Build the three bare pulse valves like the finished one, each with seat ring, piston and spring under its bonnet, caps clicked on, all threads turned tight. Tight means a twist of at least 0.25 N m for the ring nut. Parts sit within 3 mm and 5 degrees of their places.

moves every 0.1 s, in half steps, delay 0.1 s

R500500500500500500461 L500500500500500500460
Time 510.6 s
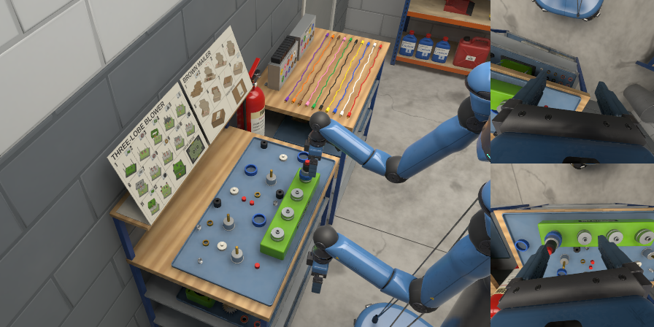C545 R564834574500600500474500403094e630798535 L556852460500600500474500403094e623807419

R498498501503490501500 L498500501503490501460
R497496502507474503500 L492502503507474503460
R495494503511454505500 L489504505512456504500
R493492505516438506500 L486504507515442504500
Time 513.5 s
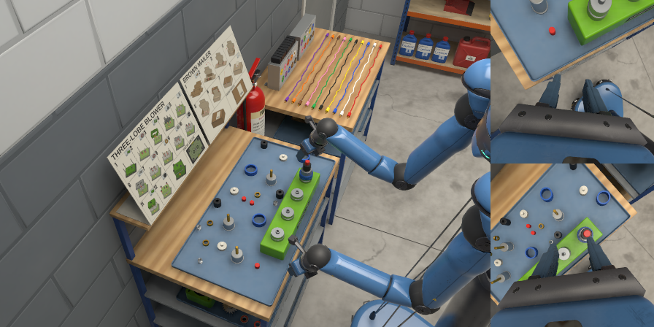C545 R554826587478591536584500554055e634803534 L538857476480591538589500546044e622808422

B526476489
B528474488
B530472487
B533470486
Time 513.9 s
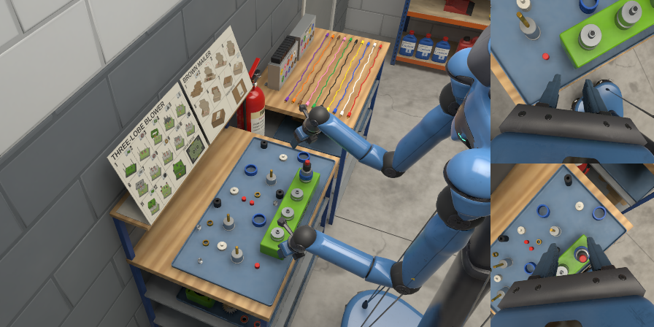C545 R550827606479591537586500550055e628803550 L529857496482591538591500542044e612808438

B534469485
B534468486
B534468486
B534469485
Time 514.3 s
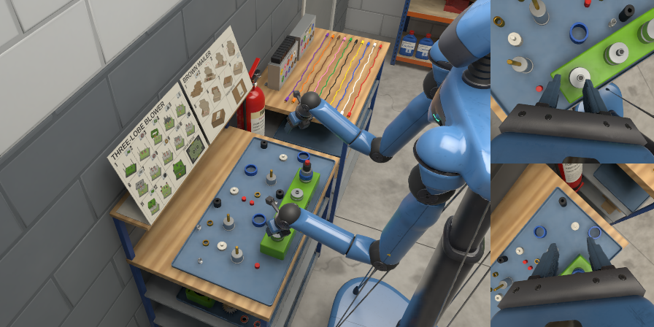C545 R545827630481591537589500546055e621803570 L520857520484591539592500538044e600808459

B533470485
B530472487
B528474489
B525477489
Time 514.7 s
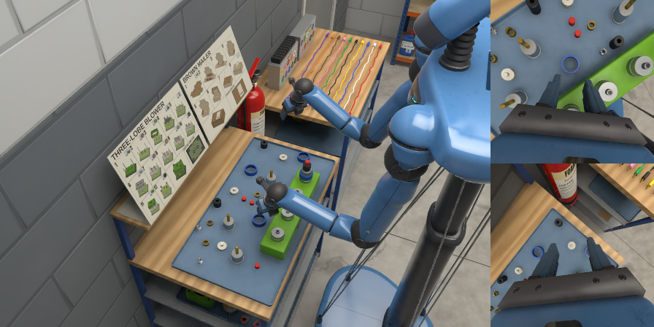C545 R542827653483591538591500542055e616803588 L512857545485591539594500534044e590808478

B522480490
B517484492
B513488495
B509492497
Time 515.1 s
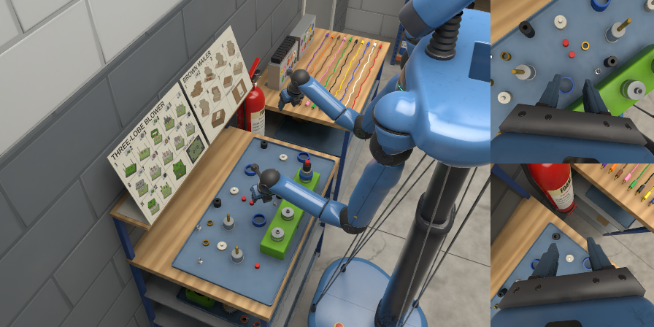C545 R541827664483591538591500540055e613803599 L509857557486591540595500532044e585808489

B505496498
hold
hold
hold
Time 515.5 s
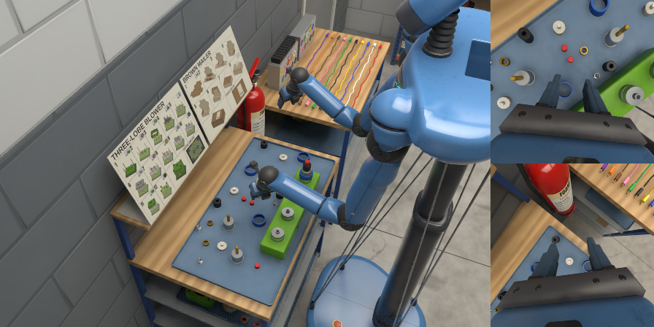C545 R542827665483591539592500540055e613803600 L508857557486591540595500532044e584808491

hold
hold
hold
R500506500 L500506500
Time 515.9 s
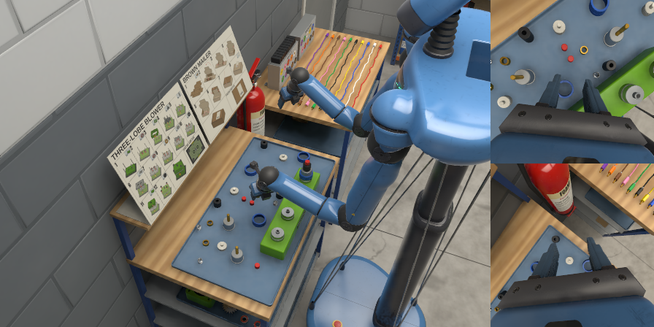C545 R542827665483591539592500540055e613803600 L508857557486591540595500532044e584808491

R502518499e500518500 L500518500e500518500
R501532497e500536500 L502532499e500536500
R500538500e498542501 L502538499e500544500
R498532501e498536501 L500532500e500536500
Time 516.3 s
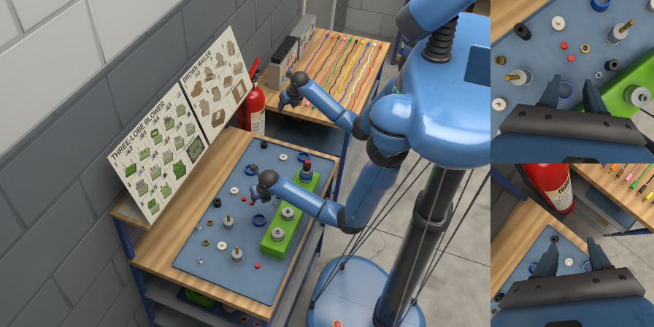C545 R542833665483591539592500540055e613809600 L509863557486591540595500532044e584814491

R500518500e498522501 L498518501e500522500
R500504500
hold
L502500499
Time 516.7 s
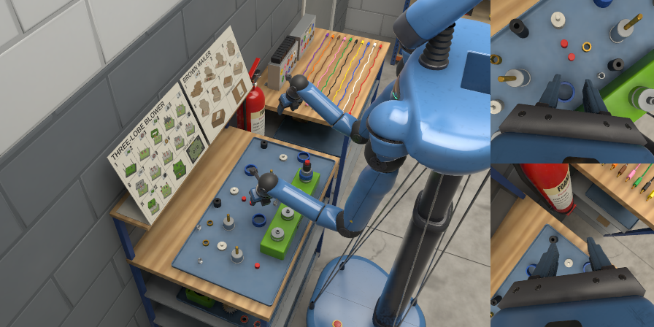C545 R541836665483591539592500540055e613812600 L508866558486591540595500532044e584817491

hold
hold
L500504507497500499500
L499510520496502498500
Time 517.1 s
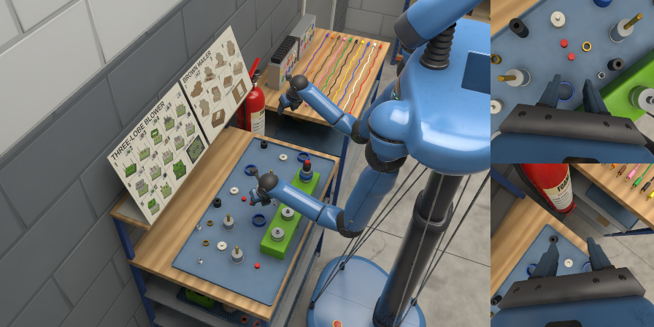C545 R542836665483591539592500540055e613812600 L508866558486591539595500532044e583817491

L500514534493504497500
L499518547488504496500
L499524559485504496500
L500528566484504494500
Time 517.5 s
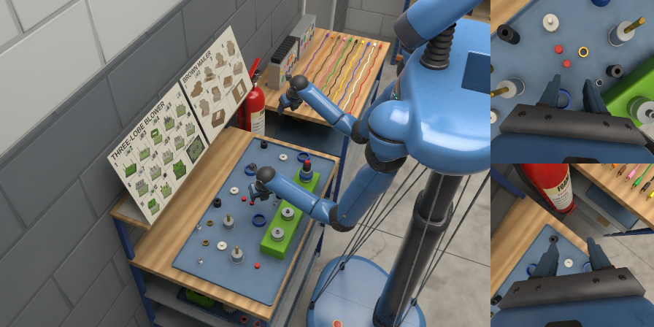C545 R542836665483591539592500540055e613812600 L508871568490594532596500529044e576814499

L500528566485504496500
L499524559489502498500
L499518547494502499500
L500512534
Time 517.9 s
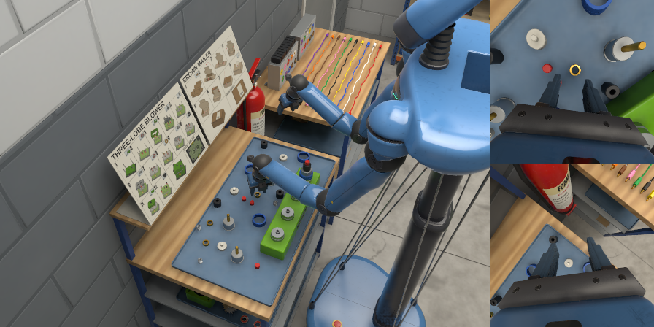C545 R541836665483591539592500540055e613812600 L508877582493597523596500527044e567809511

L500508522
L501504512500500500500
hold
hold
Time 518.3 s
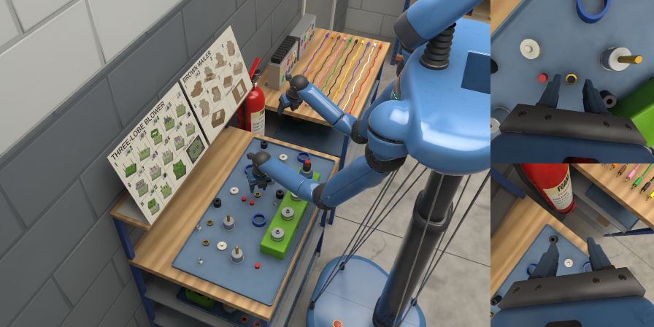C545 R542836665483591539592500540055e613812600 L508878585494597523596500526044e566808514

L500500500
hold
L500502500
L500520500
L498536501
L498538501
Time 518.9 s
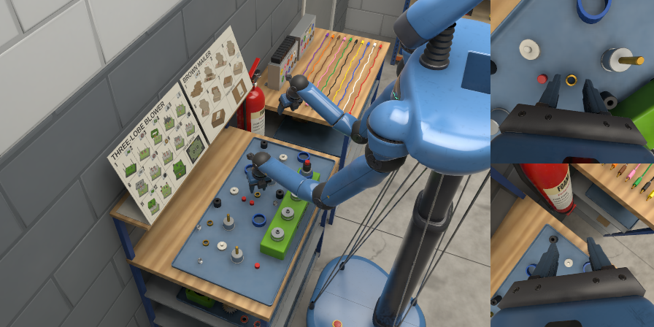C545 R542836665483591539592500540055e613812600 L508881585494597523596500527044e565807515

L500532500
L500522500
L500510500
L502504499
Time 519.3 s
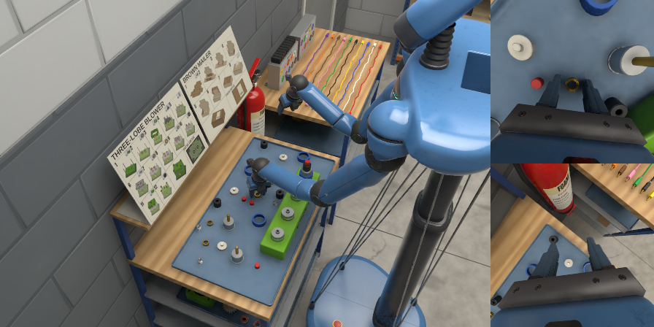C545 R541836665483591539592500540055e613812600 L507887585494597523596500526044e564806516

hold
hold
hold
L500498500500502500475
hold
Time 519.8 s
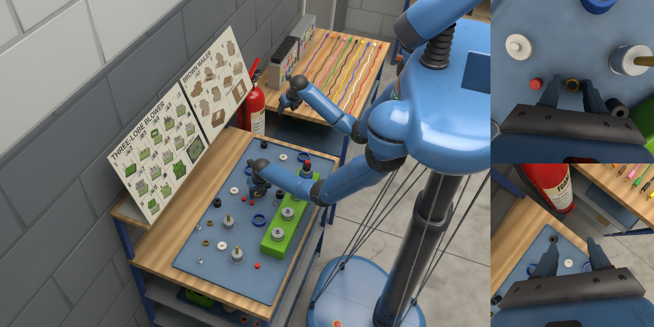C545 R542836665483591539592500540055e613812600 L507888585494597523596500526044e564806516

hold
L500500500
hold
hold
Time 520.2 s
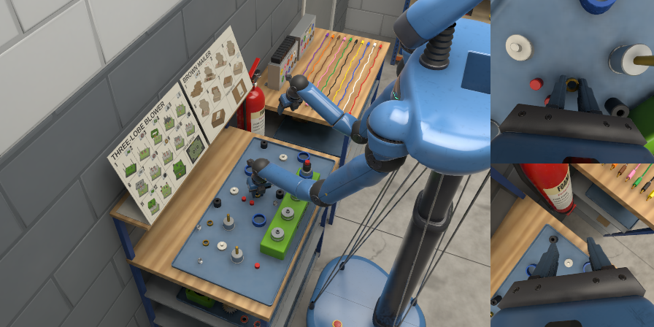C545 R542836665483591539592500540055e613812600 L507888585494597523597500526025e564806516

L502496499
L503482498500500500494
L509464496
L526452492500502500500
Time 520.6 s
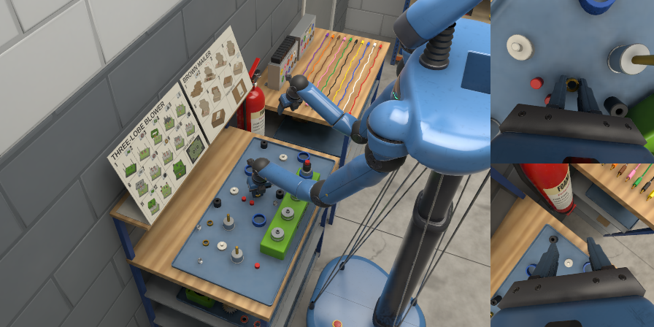C545 R541836665483591539592500540055e613812600 L508885585494597524597500526025e566808514

L545448484500506500500
L562444474500508500500
L574442470499508498500
L576442469499510498500
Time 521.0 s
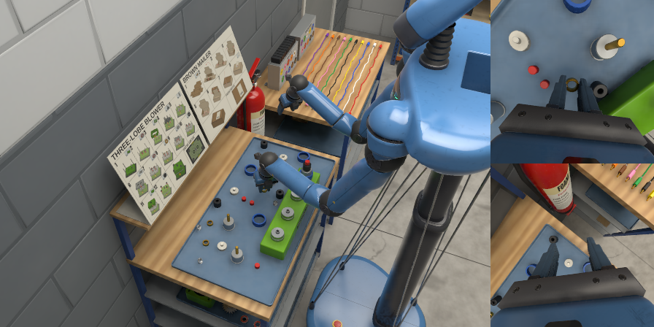C545 R542836665483591539592500540055e613812600 L521871580495597524598500521025e576813505

L576444469499512498500
L579446470500512500500
L579450470500512500500
L573466471499514498500
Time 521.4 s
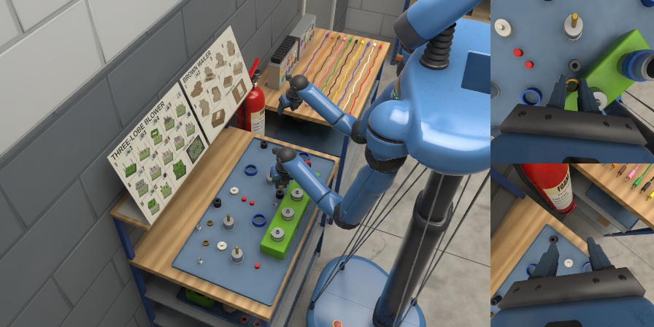C545 R541836665483591539592500540055e613812600 L536860574496597524599501513025e586817495

L563484476499512498500
L543506485499508498500
L523520491
L508520497500502500500
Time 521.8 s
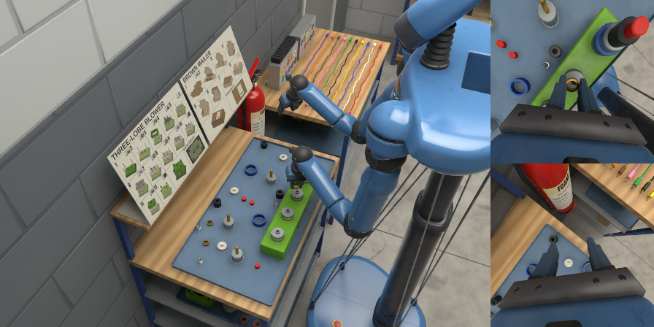C545 R542836665483591539592500540055e613812600 L548858569498597524600500506025e591817489

L502514499
hold
hold
hold
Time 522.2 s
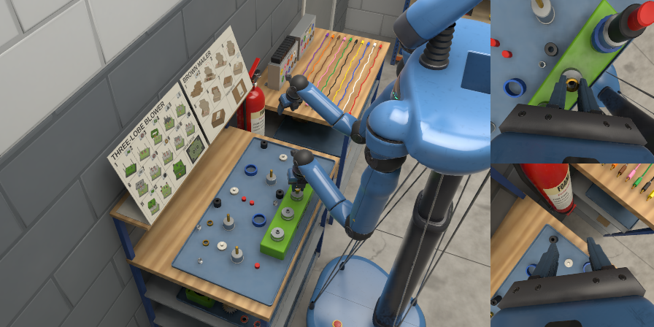C545 R541836665483591539592500540055e613812600 L548861569499597524600500505025e591817488

hold
L500506500
L500514500
L500516500
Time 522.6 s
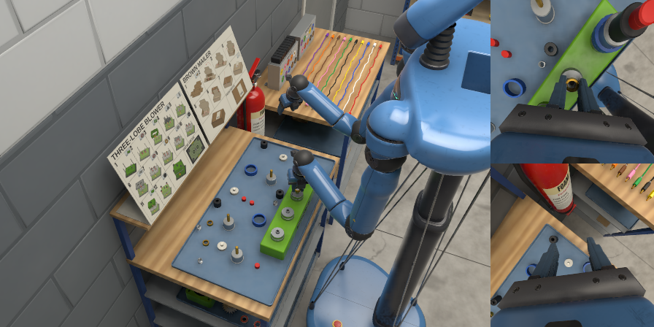C545 R542836665483591539592500540055e613812600 L549862569499597524600500505025e592817488

L500512500
L500510500
L500510500
L500506500
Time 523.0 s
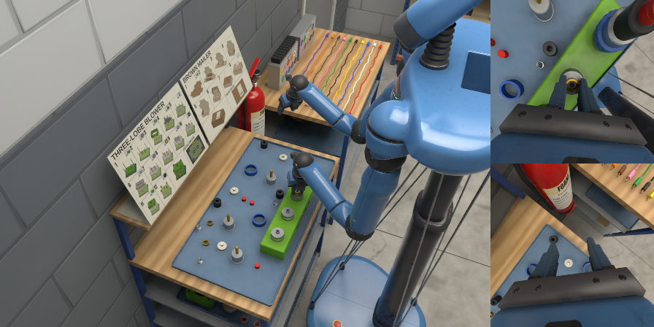C545 R542836665483591539592500540055e613812600 L548865569498597524600500505025e592817488

hold
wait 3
L501500497
hold
hold
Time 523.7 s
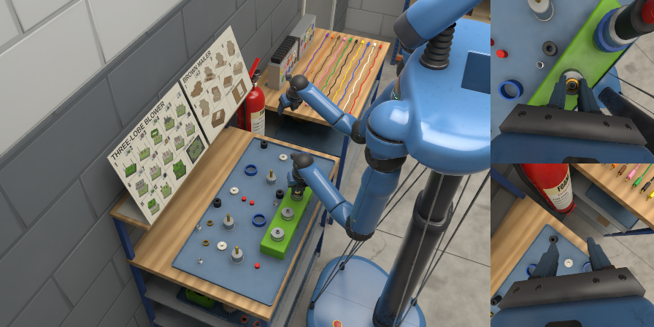C545 R542836665483591539592500540055e613812600 L548865569498597524600500505025e592817488

L501500497500500500519
hold
hold
hold
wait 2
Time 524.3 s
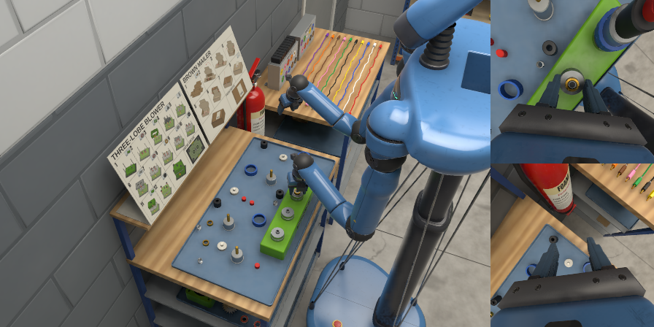C545 R542836665483591539592500540055e613812600 L548865569499597524600500505044e592818487

L498496501
L498482501
L493468500500498500500
L473460499502492499500
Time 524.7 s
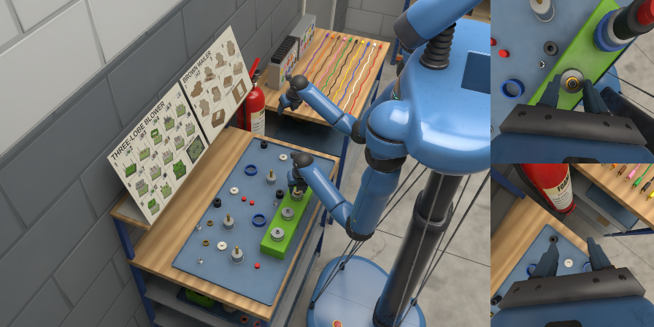C545 R542836665483591539592500540055e613812600 L548862569498597524600500506044e591817488

L448460499503484501500
L424472499504478502500
R500500500 L406486497507474503500
L400500496507472503500
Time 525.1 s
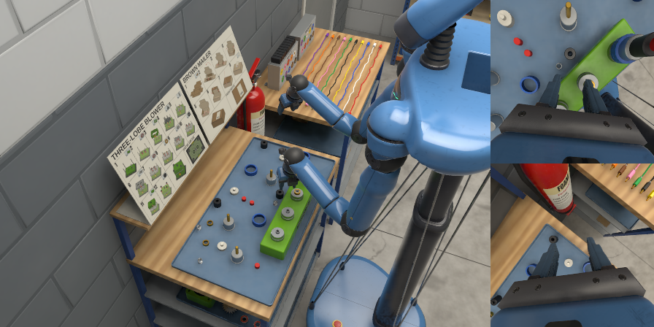C545 R542836665483591539592500540055e613812600 L532855568494596527598500522044e586817493

L398506497505472504500
L399510495506472505500
L399512492508474504500
L400516489508476504500
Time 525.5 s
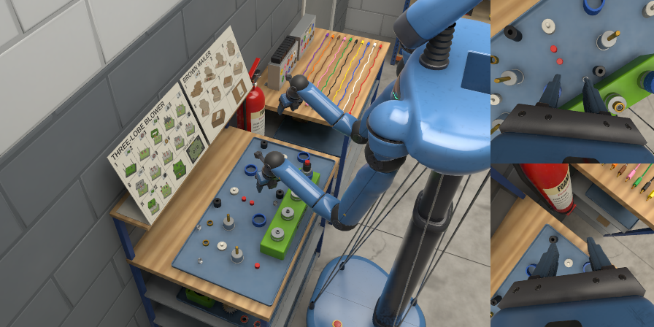C545 R542836665483591539592500540055e613812600 L509858567485594530591501542044e578815498

L402520485506476505500
L404524481505474504500
L405524478505476504500
L409528473505478504500
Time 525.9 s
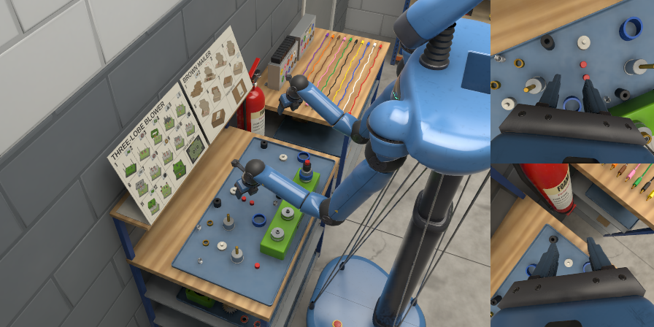C545 R542836665483591539592500540055e613812600 L487863563478593530582501558044e567812501

L411532469503478505500
L414534464503478505500
L418536462504478502500
L428536463504480502500
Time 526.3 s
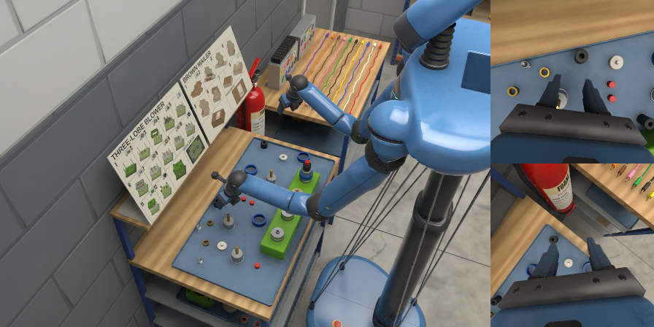C545 R542836665483591539592500540055e613812600 L468870555471591529571500571044e556807503

L442532465501484502500
L457524474501490502500
L470516482501494502500
L484510487500494500500
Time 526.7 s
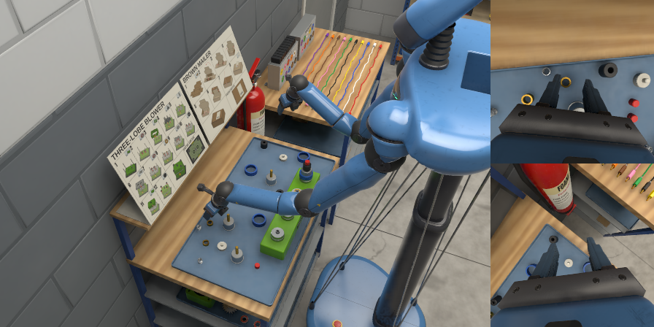C545 R541836665483591539592500540055e613812600 L457876548468591528564499577044e548803503

L491504494
hold
L500500500
hold
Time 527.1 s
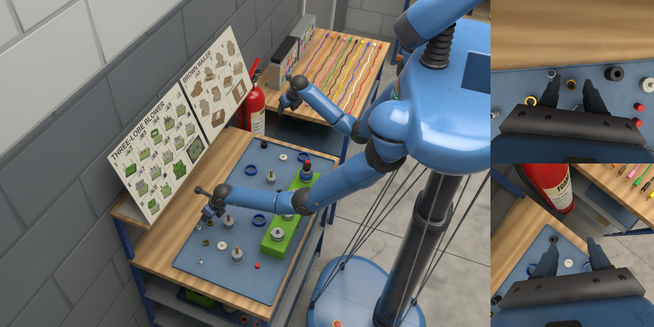C545 R542836665483591539592500540055e613812600 L456877548468591527563499578044e547802503

hold
L500518500
L501536502498500501500
L501540502
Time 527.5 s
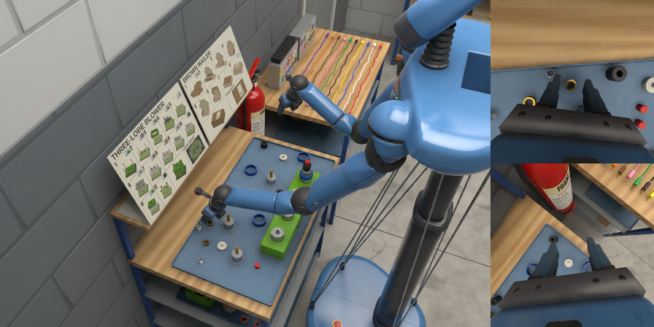C545 R542836665483591539592500540055e613812600 L456881548467591526563500578044e545801504

L500534500
L500522500
L500512500
L500504500
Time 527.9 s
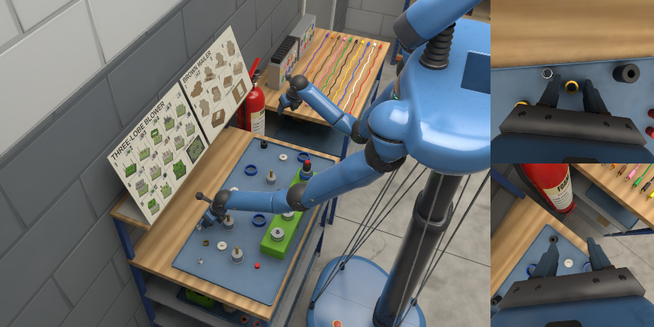C545 R542836665483591539592500540055e613812600 L456887548467591526563500578044e542798505

hold
L502500499
hold
L500500500500500500475
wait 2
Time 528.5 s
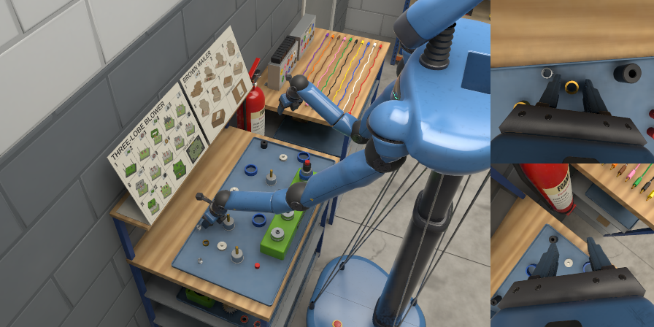C545 R542836665483591539592500540055e613812600 L456887548467591526563500578044e542798505

hold
hold
hold
L502496499
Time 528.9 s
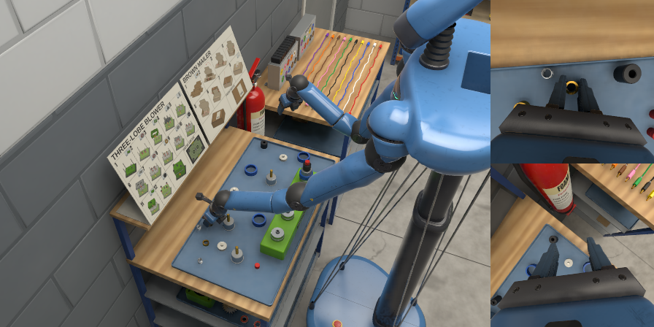C545 R542836665483591539592500540055e613812600 L456887548467591526563500578025e542798505

L502482499500500500493
L501462502500500500504
L507442503
L517428503500502500500
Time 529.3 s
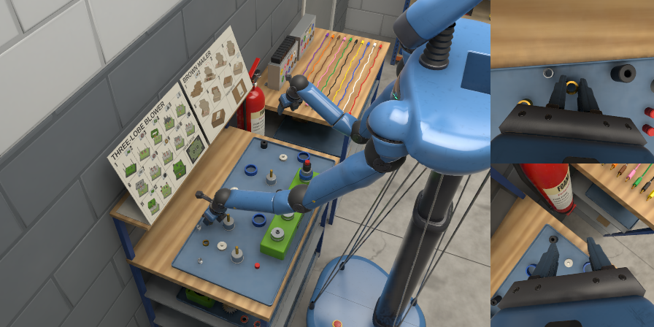C545 R541836665483591539592500540055e613812600 L456881548467591526563500578025e547802504

L537422508500506500500
L562428515500510500500
L585448517502512499500
L598468515502514499500
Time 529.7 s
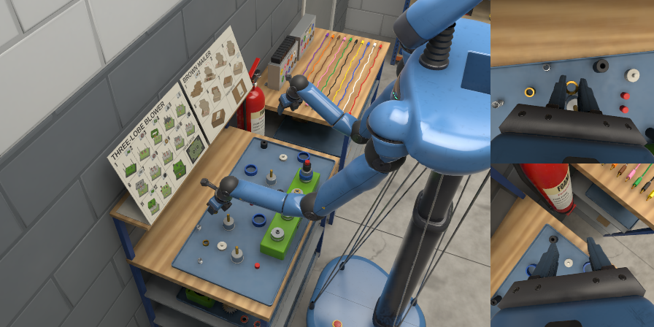C545 R542836665483591539592500540055e613812600 L469864551469591529568500574025e560810500

L605480507500516500500
L607486499500514500500
L605488493501514497500
L605490490501514497500
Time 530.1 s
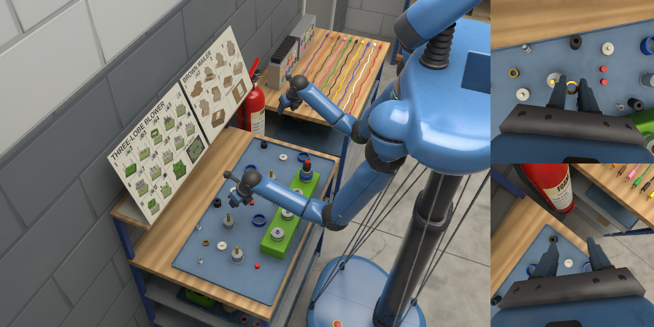C545 R542836665483591539592500540055e613812600 L493860551472591532575500566025e578816493

L606492487500516500500
L606492485500516500500
L606490485500516500500
L603492484500516500500
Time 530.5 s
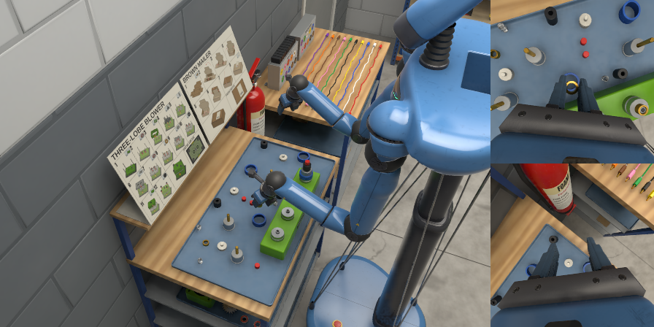C545 R542836665483591539592500540055e613812600 L516858548475590535582501557025e596818483

L593494487501516497500
L577498488501516497500
L558506492500512500500
L538514495500508500500
